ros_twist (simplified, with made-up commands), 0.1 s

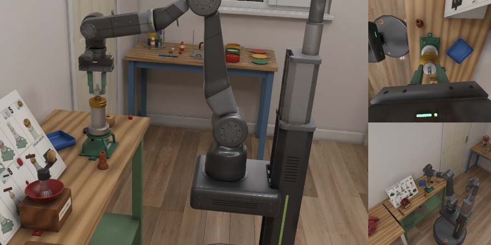R 522 -20 230, 0 0 -100, 100 10 0, 31. Base. Camera 89 1390 737, 8 -92 -39, -99 -11 5

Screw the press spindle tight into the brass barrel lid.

twist: {linear: {x: 0.000, y: 0.000, z: 0.000}, angular: {x: 0.02, y: 0.00, z: -2.21}}
gripper: {position: 0.021}
cmd_vel: {linear: {x: 0.000, y: 0.000}, angular: {z: 0.00}}
